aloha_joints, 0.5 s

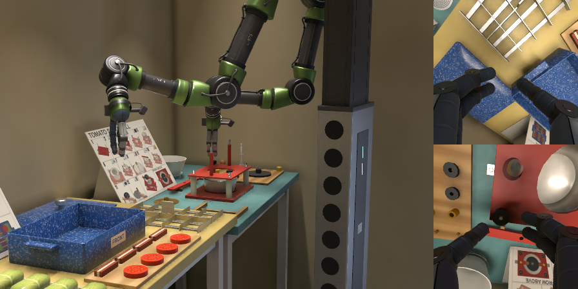R joints -38 4 89 -40 -101 -82, 435 -34 145, 0 0 -100, -41 91 0, 42, tips 0 -31 145, 12 28 147, -12 29 147. L joints 48 18 90 -42 -106 -98, 351 630 254, 0 0 -100, -79 61 0, 27, tips 0 23 145, 12 -21 147, -12 -21 147. Torso joints 814. Base. Camera -734 1902 536, 51 -85 -16, -86 -51 0
[0.842, 0.309, 1.570, -0.728, -1.844, -1.718, 0.21, 0.000, 0.023, 0.145, 0.012, -0.021, 0.147, -0.012, -0.021, 0.147, -0.658, 0.072, 1.561, -0.692, -1.764, -1.427, 0.34, 0.000, -0.031, 0.145, 0.012, 0.028, 0.147, -0.012, 0.029, 0.147, 0.814, 0.000, 0.000, 0.000]

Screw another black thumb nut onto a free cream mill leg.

[0.841, 0.310, 1.569, -0.728, -1.844, -1.717, 0.21, 0.000, 0.022, 0.146, 0.012, -0.021, 0.147, -0.012, -0.021, 0.147, -0.546, -0.059, 1.813, -0.709, -1.748, -1.639, 0.34, 0.000, -0.030, 0.145, 0.012, 0.029, 0.147, -0.012, 0.029, 0.147, 0.814, 0.000, 0.000, 0.000]
